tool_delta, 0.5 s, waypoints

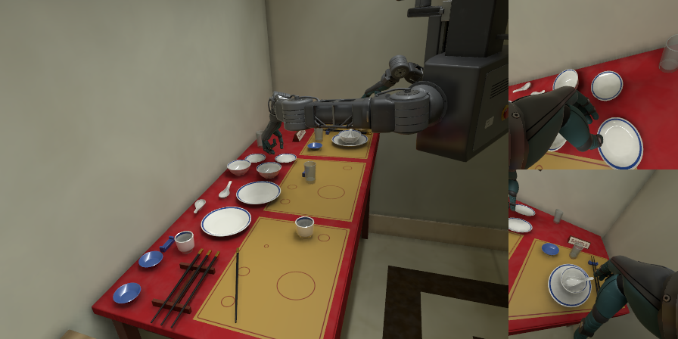R 489 497 1525, 0 100 0, -61 0 79, 96, tips 15 -12 123, 21 106 124, 4 106 125, -13 107 122. L 37 601 1428, 34 94 5, 93 -35 14, 29, tips 15 -25 124, 24 -68 125, 6 -69 125, -10 -40 66. Base. Camera 1435, -5 44 90, 99 11 0

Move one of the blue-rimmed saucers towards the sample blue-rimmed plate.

R500500500 L507490514500500500491t500496500i500505500m500505500r500500500 B500501500
